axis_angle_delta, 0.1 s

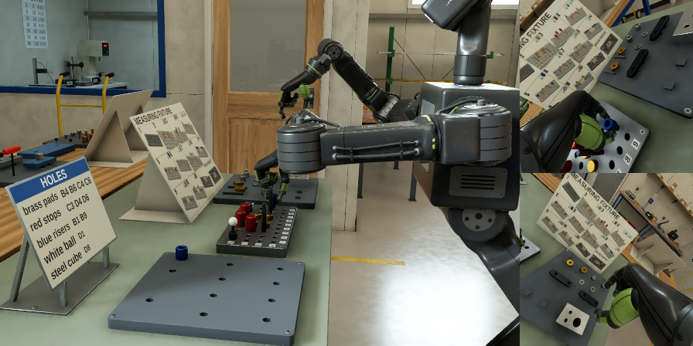R 432 -405 223, 0 0 -100, 100 9 0, 28, tips 15 17 124, 15 76 125, 6 44 75, -10 40 66, -21 39 60. L 452 -115 41, 0 1 -100, -88 47 1, 9, tips 15 -30 124, 15 -63 125, 7 -45 62, -10 -42 56, -22 -41 51. Base. Camera 296 1172 399, 14 -96 -22, -99 -15 2

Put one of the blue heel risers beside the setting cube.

right position: 0.0 0.0 0.0; gripper: 2.9; thumb: -0.1 0.0 0.0; index: 0.0 0.0 0.0; middle: 0.0 0.0 0.0; ring: 0.0 0.0 -0.1; little: 0.0 0.0 0.0
left position: 0.0 0.1 -0.5; gripper: 0.0; thumb: 0.1 -1.7 -0.5; index: 0.2 1.6 -0.6; middle: 0.0 0.0 0.0; ring: 0.0 0.0 0.0; little: 0.0 0.0 0.0
base: 0.0 0.0 0.0
